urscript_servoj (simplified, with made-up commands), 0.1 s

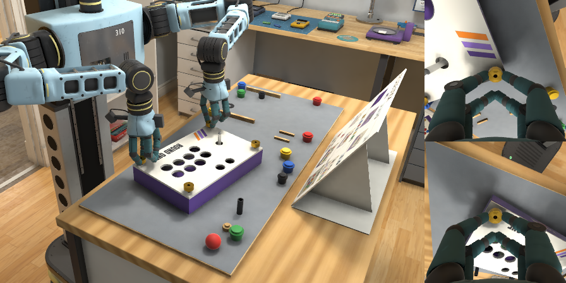R joints 102 49 -101 122 -87 81 133, 409 -137 87, 7 4 -100, -49 87 1, 17, tips 18 -16 131, 19 17 131, -19 6 127, -19 -5 127. L joints 105 43 -104 118 -85 85 -132, 410 139 85, 3 7 -100, -90 43 0, 16, tips 18 17 129, 19 -16 130, -19 -5 125, -19 5 126. Torso joints 658. Base. Camera 1082 -743 679, -52 68 -52, 78 63 3
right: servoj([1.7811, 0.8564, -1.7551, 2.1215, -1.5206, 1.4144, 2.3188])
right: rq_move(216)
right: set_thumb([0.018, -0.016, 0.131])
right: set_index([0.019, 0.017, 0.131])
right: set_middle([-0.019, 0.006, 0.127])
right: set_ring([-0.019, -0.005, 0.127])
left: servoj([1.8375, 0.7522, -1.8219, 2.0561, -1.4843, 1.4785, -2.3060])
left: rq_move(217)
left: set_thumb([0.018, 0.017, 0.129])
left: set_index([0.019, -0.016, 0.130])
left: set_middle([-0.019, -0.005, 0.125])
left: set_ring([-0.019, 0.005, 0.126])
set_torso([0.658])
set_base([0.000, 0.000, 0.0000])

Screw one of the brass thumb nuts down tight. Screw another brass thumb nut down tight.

right: servoj([1.8111, 0.8470, -1.7837, 2.1246, -1.5371, 1.4362, 2.8209])
right: rq_move(251)
right: set_thumb([0.018, -0.003, 0.126])
right: set_index([0.019, -0.003, 0.121])
right: set_middle([-0.019, -0.006, 0.120])
right: set_ring([-0.019, 0.007, 0.120])
left: servoj([1.8283, 0.7547, -1.8053, 2.0550, -1.5105, 1.4598, -2.7873])
left: rq_move(251)
left: set_thumb([0.018, 0.001, 0.122])
left: set_index([0.019, 0.009, 0.116])
left: set_middle([-0.019, 0.012, 0.115])
left: set_ring([-0.019, -0.012, 0.115])
set_torso([0.657])
set_base([0.000, 0.000, 0.0001])
